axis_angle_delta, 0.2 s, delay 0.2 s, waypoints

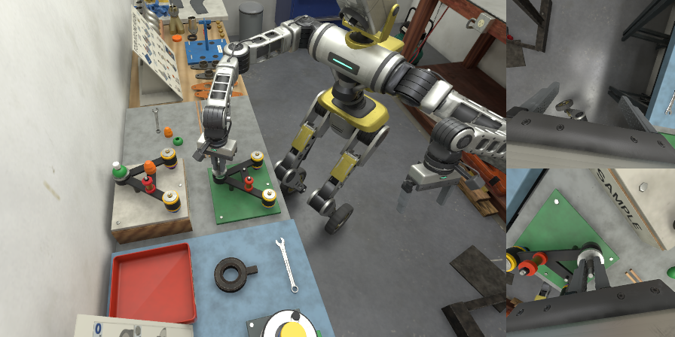R 575 -78 109, 0 0 -100, 50 -87 0, 13. L 303 434 208, 13 22 -97, 87 -50 0, 110. Base. Camera 915 416 836, -45 -45 -78, -73 68 3

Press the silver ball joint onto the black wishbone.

right position: 0.0 0.0 -1.6; rotation: -0.73 0.68 -0.05 0.5; gripper: 0.0
left position: 0.1 0.0 0.0; rotation: 0.08 -0.58 -0.81 0.6
base: 0.0 0.0 0.0
